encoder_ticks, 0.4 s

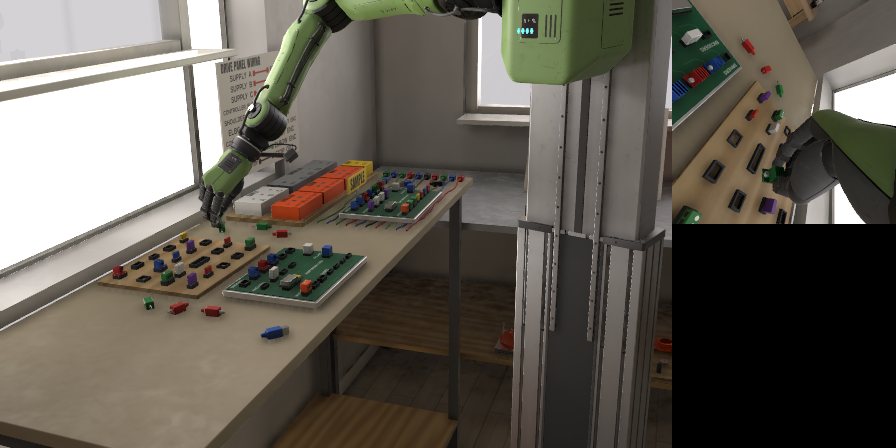R joints -49 87 92 -16 60, 367 -583 98, 4 -45 -89, 98 20 -6, 2, tips 14 38 124, 24 59 126, 6 50 123, -10 43 56. Torso joints 893. Base. Camera 1311 617 545, -70 -65 -30, -67 74 -4
1487,3036,3093,1870,2732,2,14,38,124,24,59,126,6,50,123,-10,43,56,893,0,0,2048

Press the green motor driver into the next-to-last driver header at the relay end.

1452,3079,3002,2182,2675,0,17,53,119,21,46,121,5,46,121,-10,43,56,893,0,0,2048
